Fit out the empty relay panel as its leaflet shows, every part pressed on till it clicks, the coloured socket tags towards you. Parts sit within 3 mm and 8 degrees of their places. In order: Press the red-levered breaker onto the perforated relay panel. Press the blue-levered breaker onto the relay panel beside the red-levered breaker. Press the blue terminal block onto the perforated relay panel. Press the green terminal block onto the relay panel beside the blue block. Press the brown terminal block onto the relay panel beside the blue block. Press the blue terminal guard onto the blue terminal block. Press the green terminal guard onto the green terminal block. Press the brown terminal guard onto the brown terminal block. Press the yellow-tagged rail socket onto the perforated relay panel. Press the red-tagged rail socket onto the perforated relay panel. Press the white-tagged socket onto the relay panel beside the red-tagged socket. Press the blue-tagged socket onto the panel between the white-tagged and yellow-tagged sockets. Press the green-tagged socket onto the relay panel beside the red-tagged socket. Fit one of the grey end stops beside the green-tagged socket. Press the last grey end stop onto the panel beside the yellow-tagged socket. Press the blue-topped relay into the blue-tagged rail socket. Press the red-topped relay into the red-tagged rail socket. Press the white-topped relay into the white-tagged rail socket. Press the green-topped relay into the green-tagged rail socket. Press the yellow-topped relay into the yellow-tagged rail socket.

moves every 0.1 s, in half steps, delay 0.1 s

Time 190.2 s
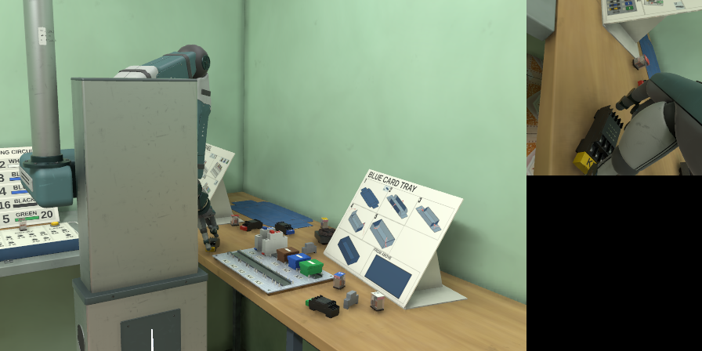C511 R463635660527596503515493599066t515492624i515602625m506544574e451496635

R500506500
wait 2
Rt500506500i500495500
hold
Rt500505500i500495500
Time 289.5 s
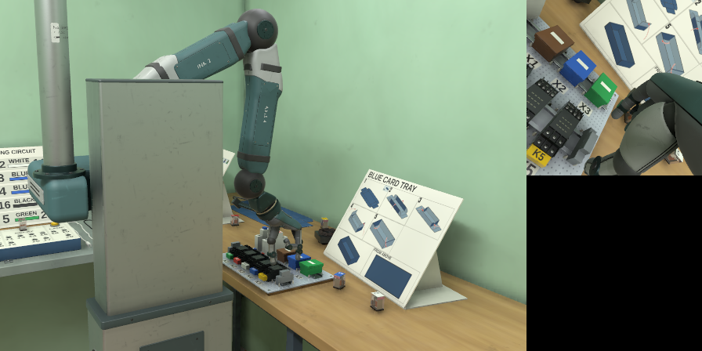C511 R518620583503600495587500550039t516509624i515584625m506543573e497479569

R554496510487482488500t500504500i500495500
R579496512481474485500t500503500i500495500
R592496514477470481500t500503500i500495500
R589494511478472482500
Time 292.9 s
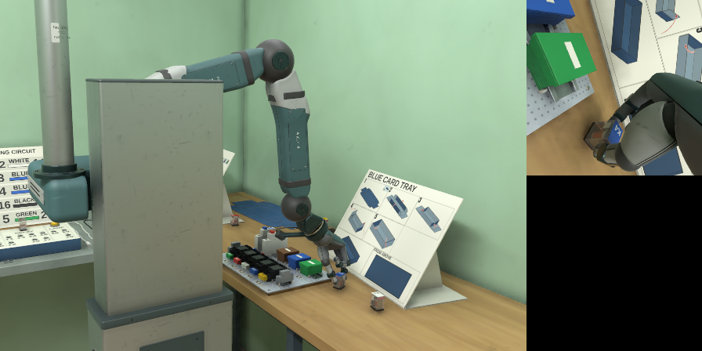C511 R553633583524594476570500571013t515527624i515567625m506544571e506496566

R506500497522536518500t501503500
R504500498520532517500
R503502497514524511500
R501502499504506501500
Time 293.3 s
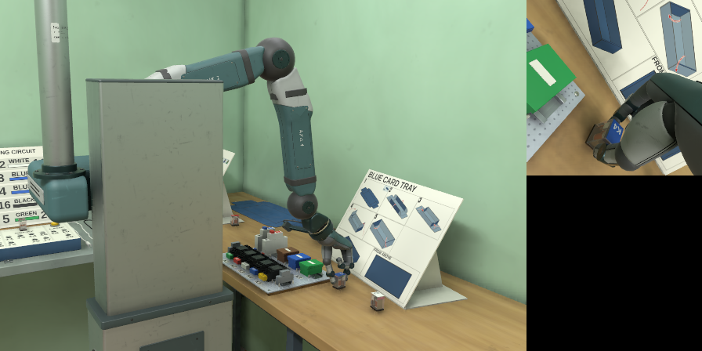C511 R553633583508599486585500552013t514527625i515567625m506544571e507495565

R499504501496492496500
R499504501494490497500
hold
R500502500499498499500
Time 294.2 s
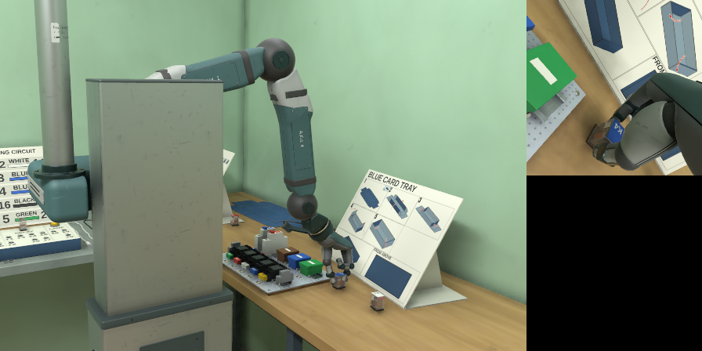C511 R553633583510598485584500555013t515527625i515566625m506544571e507495565

R481476490507516513500t502522493i503479493
R470474482515532522500t502522493i503479493m500500497
R463474478519546529500m500500497
R467476477520554531500m500500497
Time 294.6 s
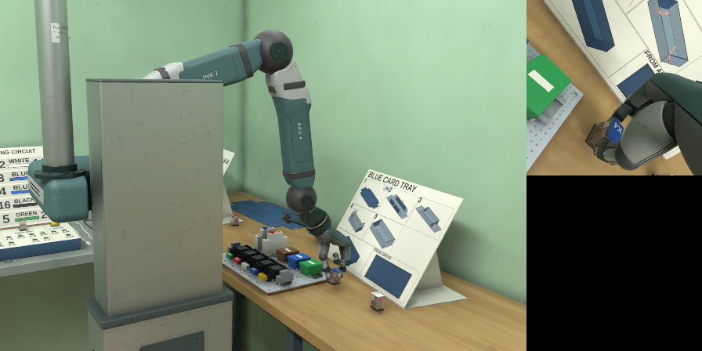C511 R549629581499600491590505543011t515529624i516566625m506544568e505490563

R474480478519558532500m500500497
R480484481518560534500
R487486482515562534500m500501498
R494488483513562532500
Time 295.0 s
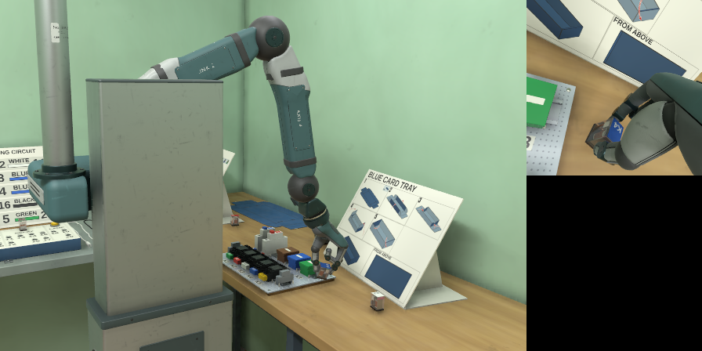C511 R541625577475596512597524504011t515529624i517566625m506544564e503483559

R498490484511562529500
R500492486508562530500
R498494487505564530500
R498494487503564528500
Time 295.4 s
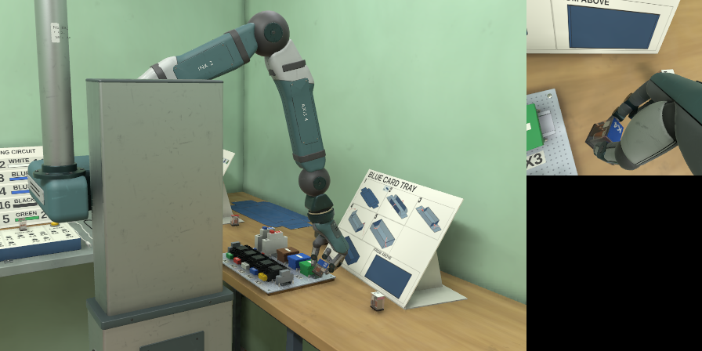C511 R540622575465587534581547464011t515529624i517566625m506545563e503481556

R495492487499564527500
R490492487496564527500
R487492488494566527500
R483492486491566527500
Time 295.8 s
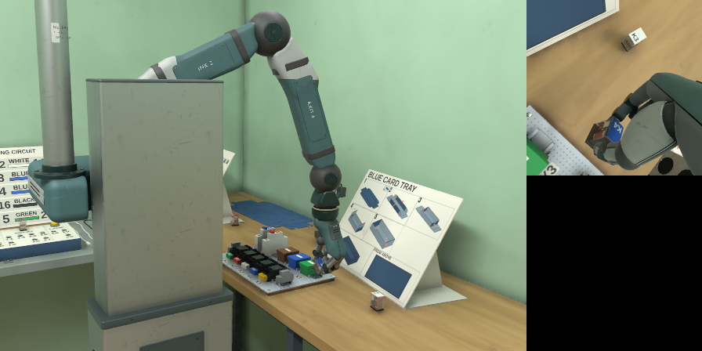C511 R539621573469580551543560433011t515529624i517566625m506545563e503481555

R480490486488564524500
R477490489485562524500
R474490489479562524500
R473490491476562525500
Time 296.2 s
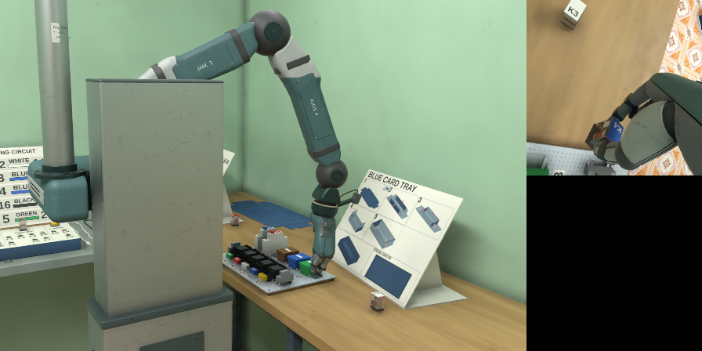C511 R535618570481580556494556418011t515529624i517566625m506545563e503481555

R474490492472562523500t504521493
R476490493468560522500
R479490496465556522500
R484492499462554519500
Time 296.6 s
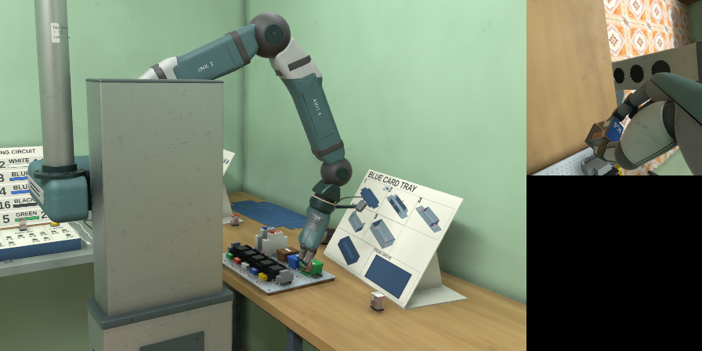C511 R530617568491588546448535422011t516529624i517566625m506545563e503482556

R489494500461550518500
R492498500464542515500
R496498502469532512500
R499498501482518507500
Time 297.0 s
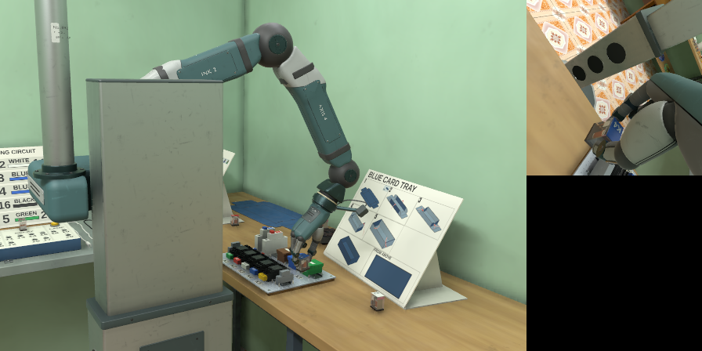C511 R527615567492597522419507442011t517529624i517566625m506545563e505488560

R500500500
hold
hold
B504500500
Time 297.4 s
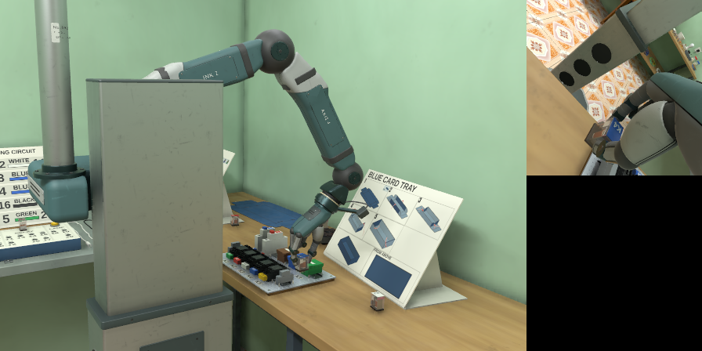C511 R527615567490598515414499448011t517529624i517566625m506545563e506491561

B515500500
B529500500
R497500506499500499500 B543500500
B552500500
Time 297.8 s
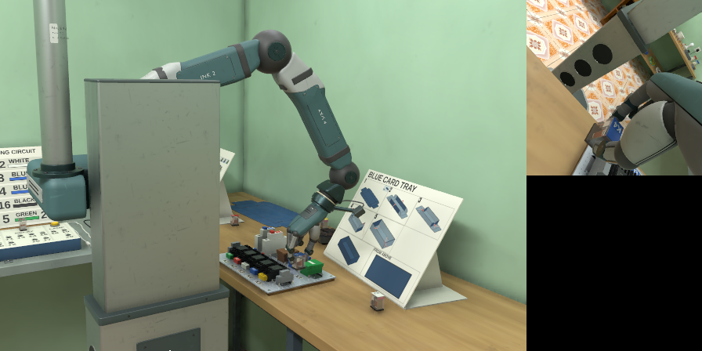C511 R524615571490598516414499448011t517529624i517566625m506545563e503491566

B556500499
B554500499
B548500500
B538500500
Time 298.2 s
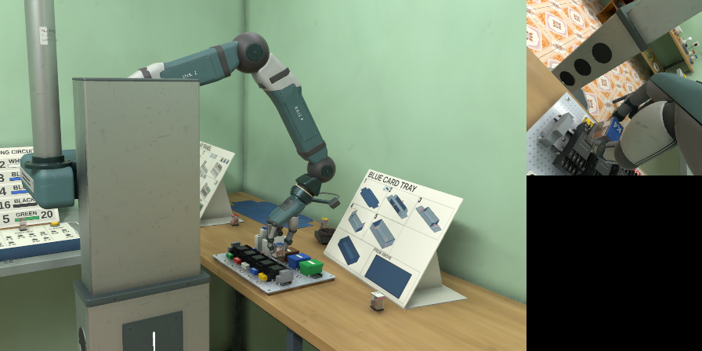C511 R512615592490598515414500449011t517529624i517566625m506545563e491491586

B524500500
hold
hold
hold
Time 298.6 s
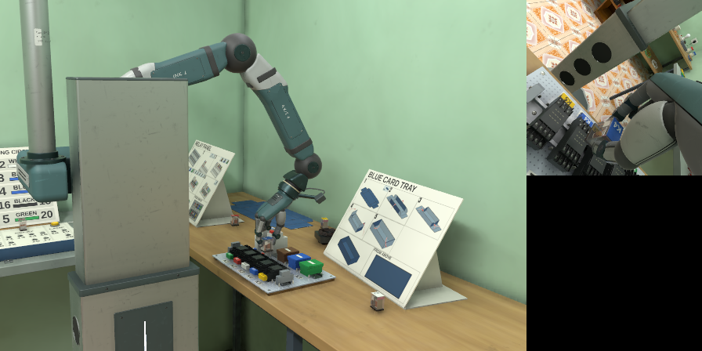C511 R506615602491598515414500449011t517529624i517566625m506545563e485491596

hold
Rt501521493i502478492
hold
hold
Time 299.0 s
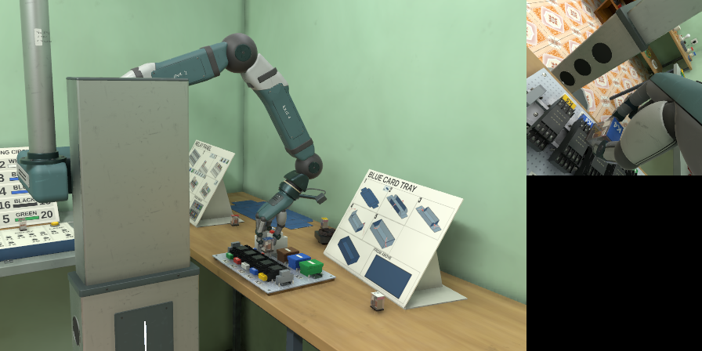C511 R506615601490598515414500449011t517529624i516566625m506545563e485491596

hold
hold
R499512501501498501500
R499522501504496501500
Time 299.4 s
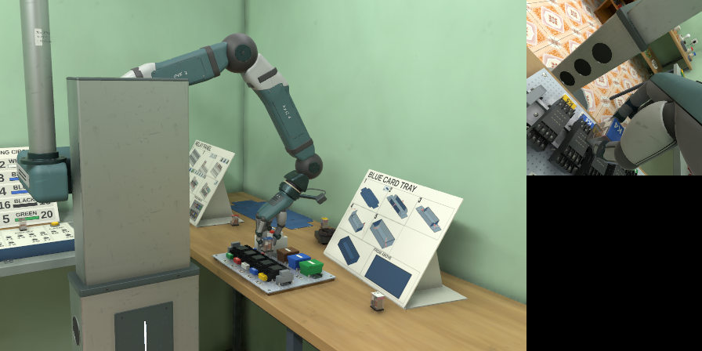C511 R506615601490598515414500449011t516529624i515566625m506545563e485491596

R499516501
hold
R499500499500500500500
hold
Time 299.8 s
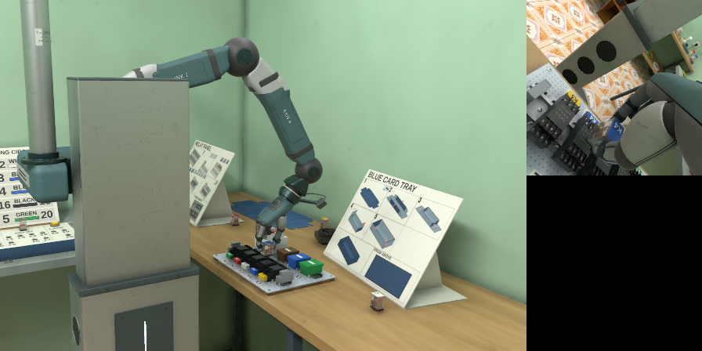C511 R506619601489598517415500447011t516529624i515566625m506545563e486493596

R500502500
R499508501
R499516501
R500516500t500521493
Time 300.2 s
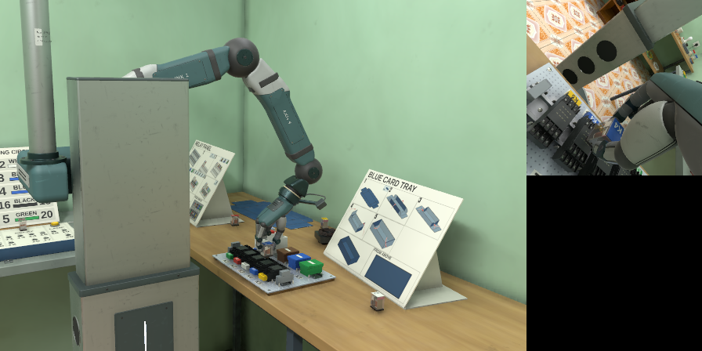C511 R506619601489598516415500447011t516529624i515566625m506545563e486494596

R500510500
R500506500
R500506500
R500506500
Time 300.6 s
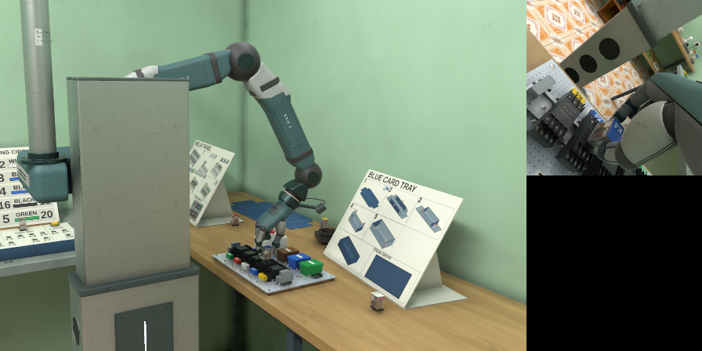C511 R506622601489598516415500447011t515529624i515566625m506545563e487496597

hold
R500504500
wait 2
R500502500
R500498500
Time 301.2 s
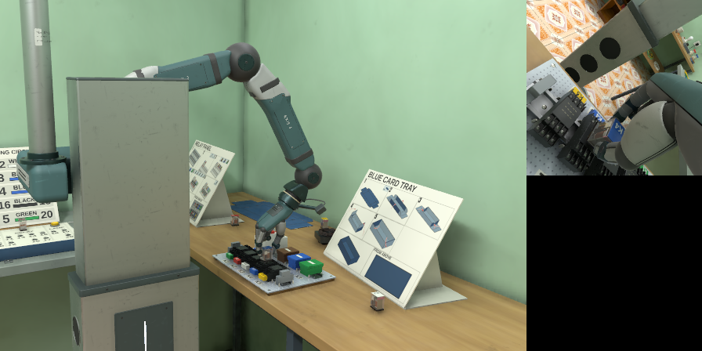C511 R506622602489598516415500447011t515529624i515566625m506545563e487496597

R501500499
R501502499
R500502500
R499502501
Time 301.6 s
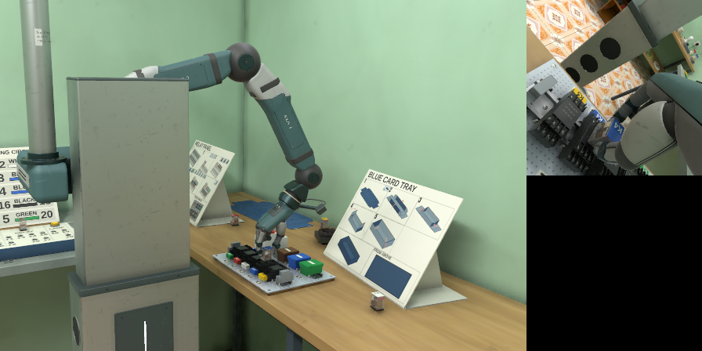C511 R506622601489598517415500447011t515529624i515566625m506545563e487496596

hold
R497502500
R499502499
R500502497
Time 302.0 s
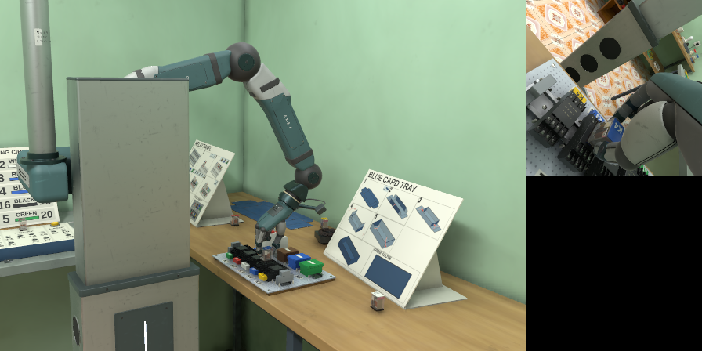C511 R506622601489598516415500447011t515529624i515566625m506545563e487496597

R501502499
hold
hold
R499502501
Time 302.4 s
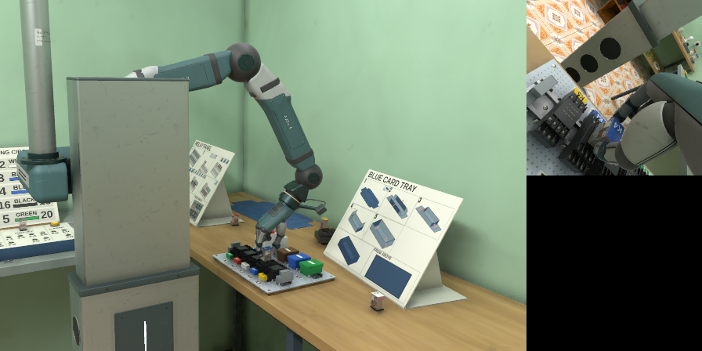C511 R506623601489598517415500447011t515529624i515566625m506545563e487496596

hold
hold
hold
R500500500
R500500497
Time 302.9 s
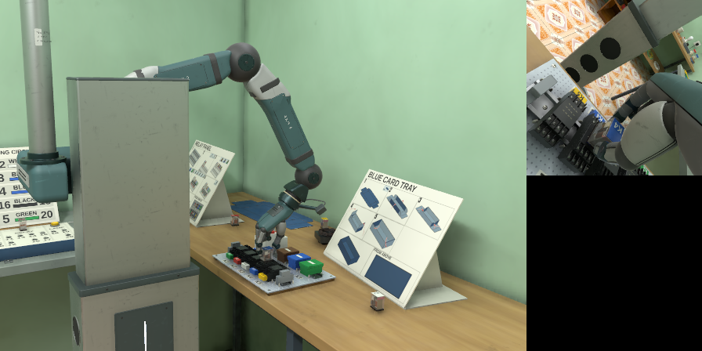C511 R506623601489598517415500447011t515529624i515566625m506545563e487496596

R501502496500502500500
R501502499
R501502501500500500500
R500500506
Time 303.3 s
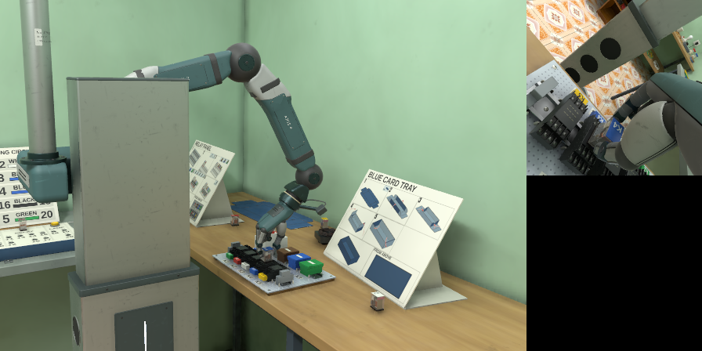C511 R506623601489598517415500447011t515529624i515566625m506545563e487497596

R497500506500498500500
R496498504
hold
R497500500
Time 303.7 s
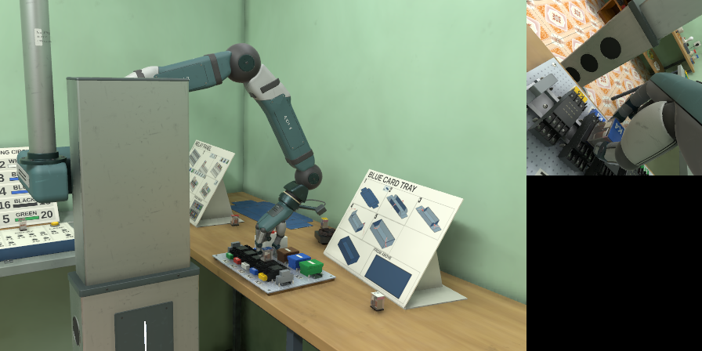C511 R506623602489598516415500447011t515529624i515566625m506545563e487497597

R497500497
R498500496
R501500496500502500500
R501500496
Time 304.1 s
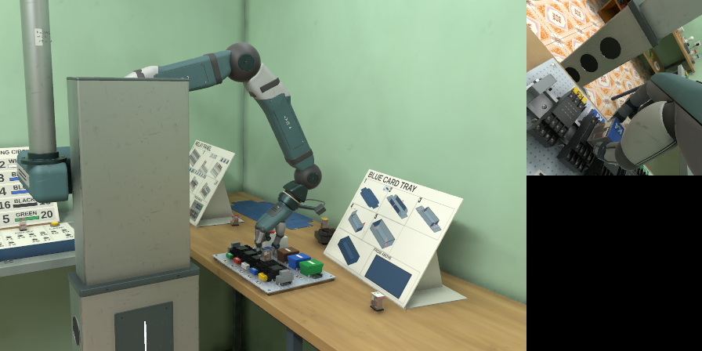C511 R506623601489598517415500447011t515529624i515565625m506545563e487496596

R503500497
R500500500
R497502503
hold
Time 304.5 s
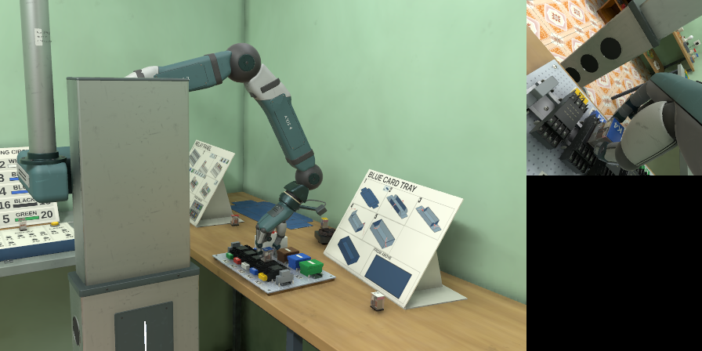C511 R506623601490598517415500447011t514529624i515566625m506545563e487497596

hold
hold
R500506500
R500512500
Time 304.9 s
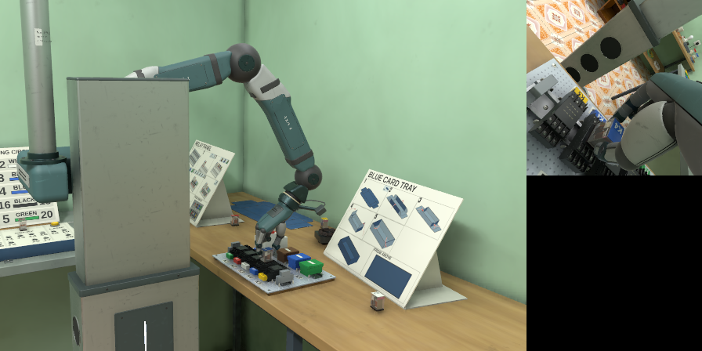C511 R506623601490598516415500447011t514529624i515566625m506545563e487497596

R500516500
R500520500
R500520500
R497516500
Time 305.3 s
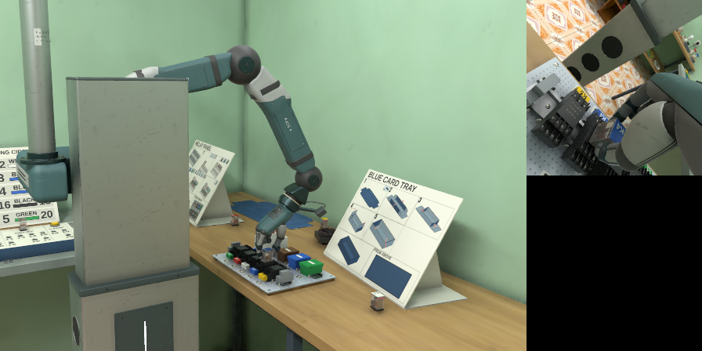C511 R506624601490598516415500447011t513528624i515565625m506545563e488498596

R499504501
R499494501
R499494501
hold
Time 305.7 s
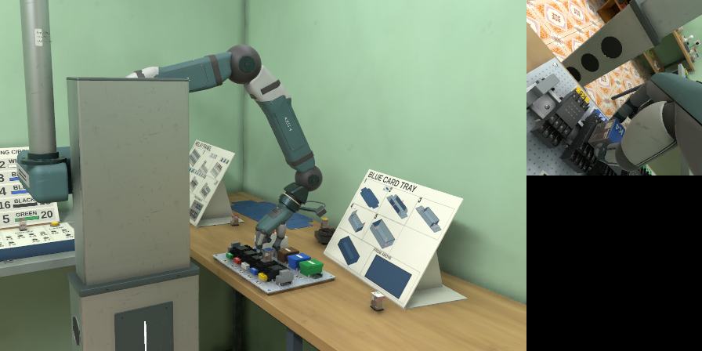C511 R506624601490598516415500447012t514528624i515565625m506545563e487497596

hold
Rt501511497i501490497
R500494500t499500500i500499500
R500468500t500498500i500502500
R499442501503498497500t500496500i500504500
R500438506514486488500t500492500i500508500m500500502
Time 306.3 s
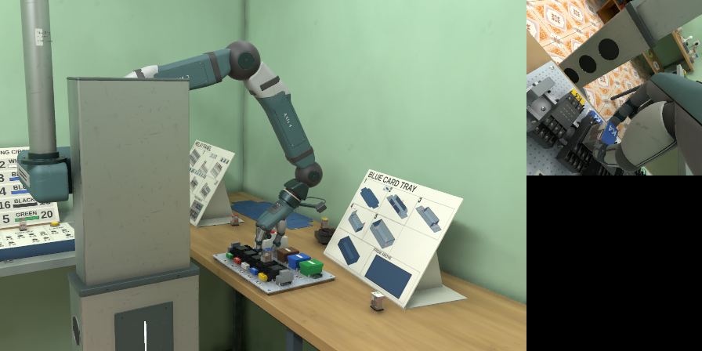C511 R506619601490598517415500447015t514526624i515567625m506545563e487495596

R502450516525474480500t501493500m500499506
R509462534529462472500t501496500i500504500m500500506
R514470552530454468500m500500506
R514480569529448470500m500500505
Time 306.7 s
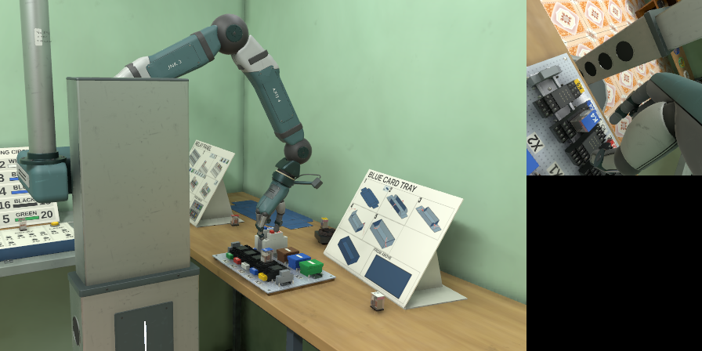C511 R508609607501594533431525432025t515519624i515574625m506544569e479479596

R515488580526446470500m500499504
R515494589523446470500m500499503
R512498595522444471500
R507502600521442470500
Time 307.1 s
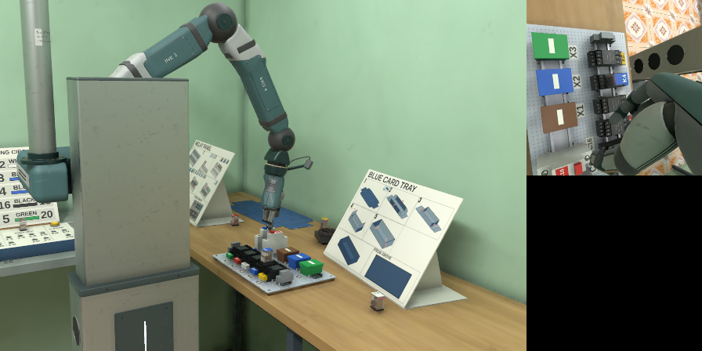C511 R511606627503585552471551419024t515519624i515574625m506543574e472472602

R500502605521444470500
R494502608519444468500
R488502611519444468500
R481502612518444467500
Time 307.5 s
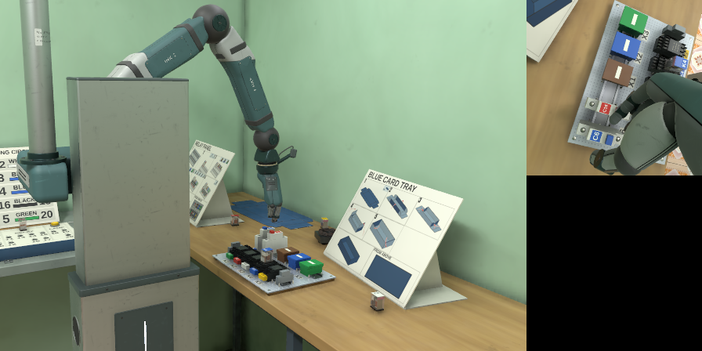C511 R510606650496577564519563425024t515519624i515574625m506543574e467472610

R476502615518444467500
R469502617516444466500
R462502618516444466500
R455502617516446466500
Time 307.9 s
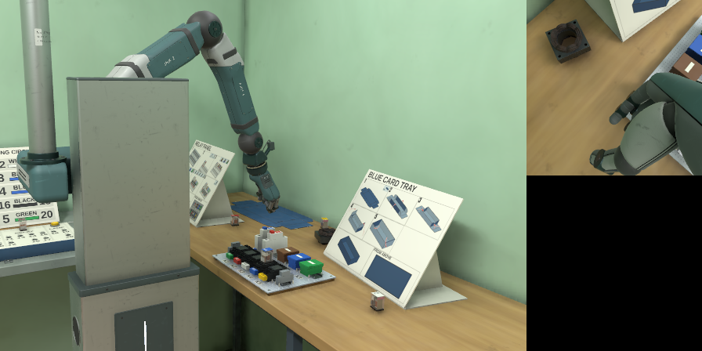C511 R504606675485571569562561451024t515519624i515574625m506543574e461475620

R447504616516446463500
R442510610518448461500
R440516603518450461500
R443526589517454459500
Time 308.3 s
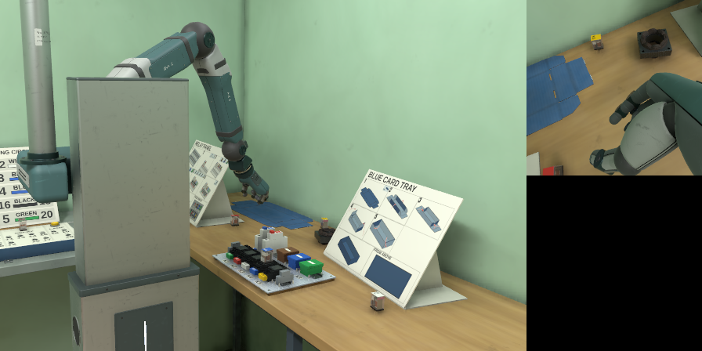C511 R493608699477569569590542488024t515519624i515574625m506543574e455481631

R448534575517458459500
R457540553516466463500
R470544535515474467500
R482542519512482473500
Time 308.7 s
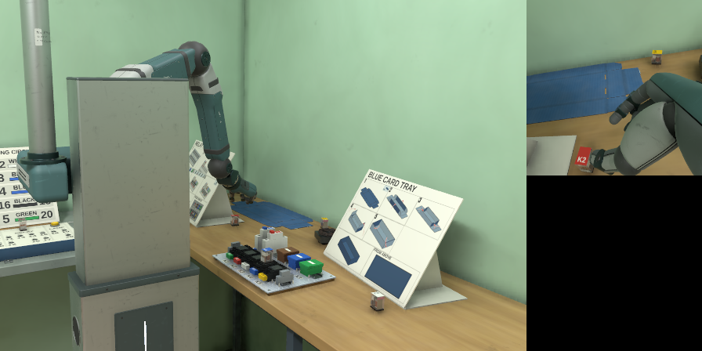C511 R483615713477568569597514519024t515519624i515574625m506543574e451494641

R489536509508488480500
R496522504505494489500
hold
hold
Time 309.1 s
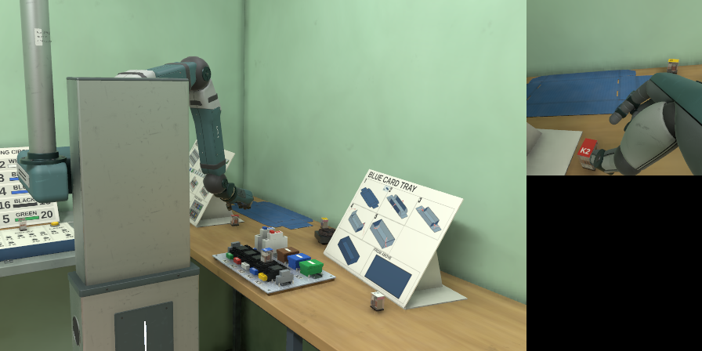C511 R481621716480567571596500527024t515519624i515574625m506543574e451504644

hold
R493512524500498500500
R487526546499494501500
R487538543497494500500
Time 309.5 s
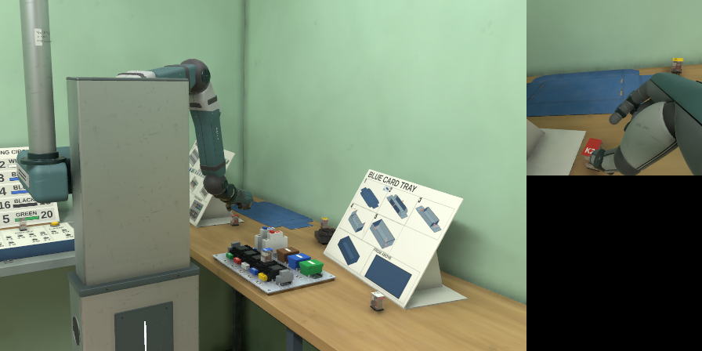C511 R480623719479567571596500529024t515519624i515574625m506543574e451506645

R492544526
R496540510500498500500
R499532501
R500518500
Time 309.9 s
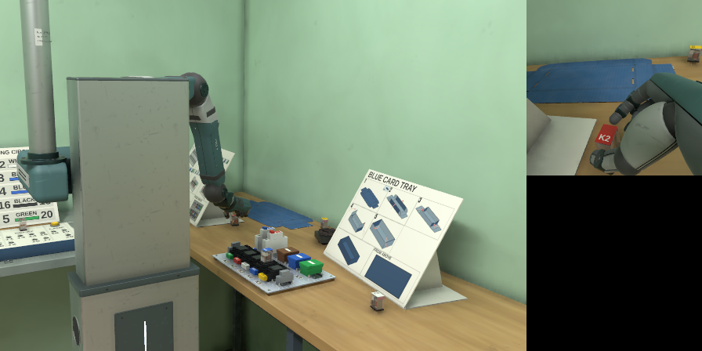C511 R479631724477568570595500531024t515519624i515574625m506543574e449515647

hold
R501500499
hold
Rt500505500i500496500
hold
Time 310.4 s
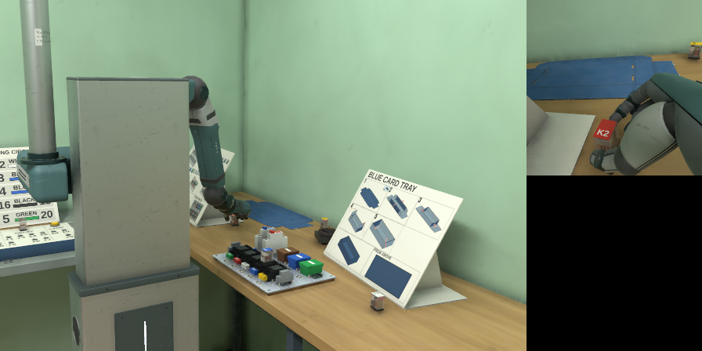C511 R479633724477568570595500531024t515519624i515574625m506543574e449518647

Rt500505500i500496500
Rt500504500i500496500
Rt500504500i500496500
Rt500504500i500496500
